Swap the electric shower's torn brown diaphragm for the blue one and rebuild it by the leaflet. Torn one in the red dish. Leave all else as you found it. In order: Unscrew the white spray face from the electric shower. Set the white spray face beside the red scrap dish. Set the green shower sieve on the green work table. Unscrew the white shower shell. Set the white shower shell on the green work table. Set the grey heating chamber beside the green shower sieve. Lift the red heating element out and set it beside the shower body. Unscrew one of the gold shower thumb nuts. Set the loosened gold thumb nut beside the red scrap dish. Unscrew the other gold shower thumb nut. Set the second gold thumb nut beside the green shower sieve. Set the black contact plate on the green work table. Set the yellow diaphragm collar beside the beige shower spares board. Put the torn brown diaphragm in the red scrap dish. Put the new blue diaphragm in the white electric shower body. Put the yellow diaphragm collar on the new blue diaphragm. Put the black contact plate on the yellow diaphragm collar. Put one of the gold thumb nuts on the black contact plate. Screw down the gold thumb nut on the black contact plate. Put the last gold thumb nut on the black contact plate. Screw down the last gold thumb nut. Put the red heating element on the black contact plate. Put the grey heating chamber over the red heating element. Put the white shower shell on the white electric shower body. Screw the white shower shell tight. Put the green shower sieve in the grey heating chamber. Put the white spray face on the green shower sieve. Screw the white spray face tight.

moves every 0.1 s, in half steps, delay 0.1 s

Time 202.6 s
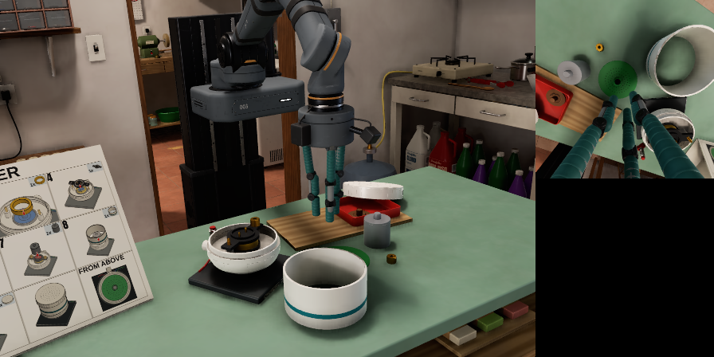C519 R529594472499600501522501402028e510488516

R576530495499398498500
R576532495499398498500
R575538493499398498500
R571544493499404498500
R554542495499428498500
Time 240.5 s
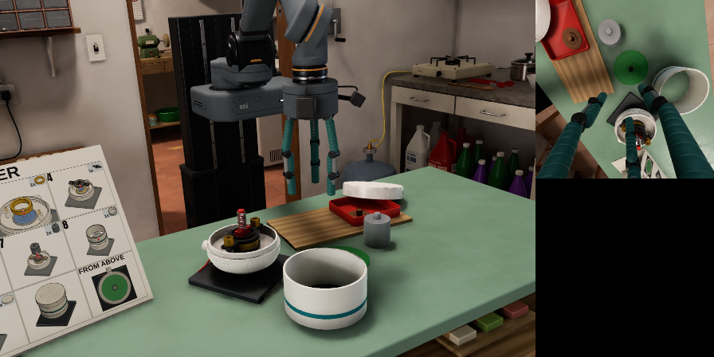C519 R524582479500600500578500438070e508476525

R613544541501446497500
R601548538499452498500
R573544528499466498500
R545538517499480498500
R519528506499490498500
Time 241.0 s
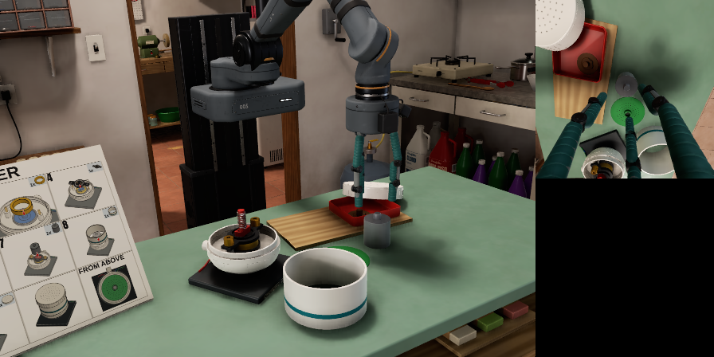C519 R552594489500600500598500480070e527483527

R507516501
R500508500
hold
hold
hold
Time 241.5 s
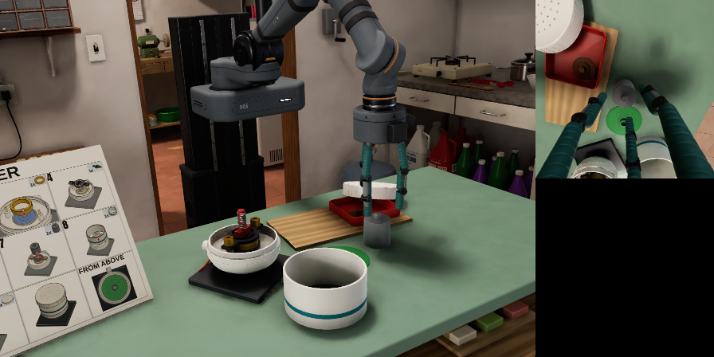C519 R555598490500600499599500485070e530486527

R499518498502500499500
R500536500
R500544500
R500540500
R500530500
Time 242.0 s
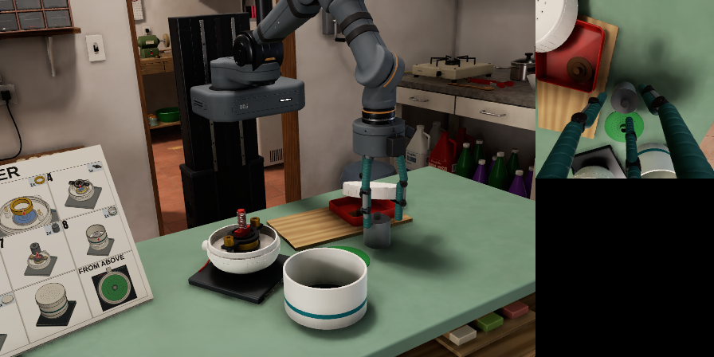C519 R555606490500600501599500485070e531490524

R500520500500500500476
R500510500500498500500
hold
hold
hold
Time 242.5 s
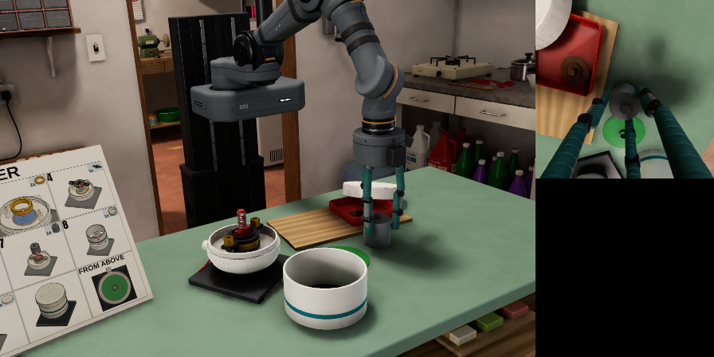C519 R555609490500600501599500486055e532493523

hold
hold
hold
R500482500500498500490
R495462498
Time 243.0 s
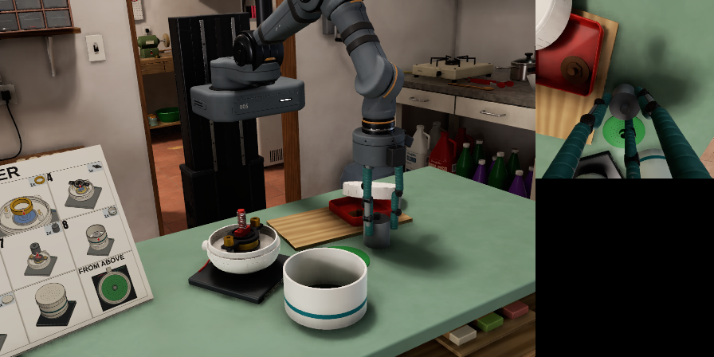C519 R555609490500600501599500486053e532493523

R472442490500490500500
R448430482500480500500
R425426473502472499500
R411430467503466501500
R403438465501462502500
